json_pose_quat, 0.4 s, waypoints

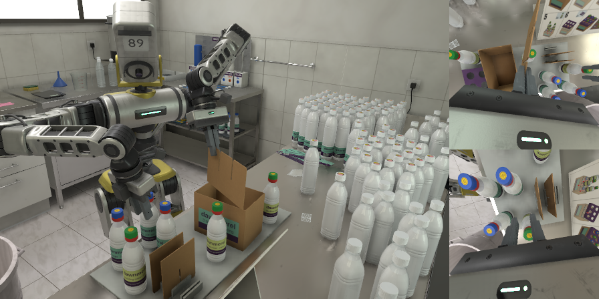R 463 -206 222, -7 25 -97, 97 26 0, 24. L 440 31 320, 44 -4 -90, -7 -100 1, 2. Base. Camera 1136 -493 687, -72 58 -38, 62 79 3
{"right": {"position": [0.463, -0.206, 0.222], "rotation": [0.104, -0.603, -0.787, -0.078], "gripper": 0.024}, "left": {"position": [0.440, 0.031, 0.320], "rotation": [0.012, 0.974, -0.033, 0.225], "gripper": 0.002}, "base": [0.000, 0.000, 0.000]}

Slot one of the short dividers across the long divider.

{"right": {"position": [0.533, -0.177, 0.173], "rotation": [0.103, -0.599, -0.790, -0.082]}, "left": {"position": [0.379, 0.085, 0.307], "rotation": [-0.032, 0.965, 0.149, 0.215], "gripper": 0.000}}
